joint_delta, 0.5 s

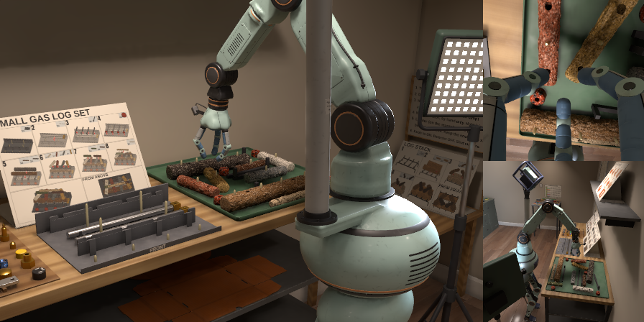R joints -7 26 109 -1 33 118, 495 65 128, 12 2 -99, -34 -94 -6, 37, tips 0 -27 147, 23 13 147, -23 13 147. Torso joints 317. Base. Camera -848 1095 636, 73 -62 -30, -64 -77 3

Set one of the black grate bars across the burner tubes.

R670567425566538731499t500500500i500500500m500500500
